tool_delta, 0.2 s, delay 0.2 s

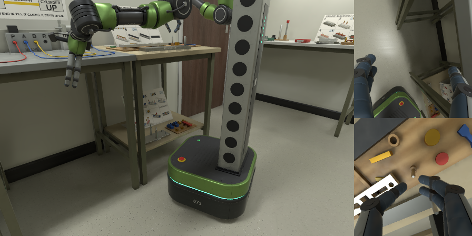R -29 12 1551, -1 100 2, 97 1 26, 20, tips 0 -19 145, 12 18 147, -12 18 146. L -382 151 781, -42 90 15, -35 -31 88, 126, tips 0 75 145, 12 -74 147, -12 -74 147. Base. Camera 974, 0 39 92, 100 -1 0

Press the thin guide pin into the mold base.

R500501508499500500499t500500500i500500500m500500500 L500500500500500500500 B500500500
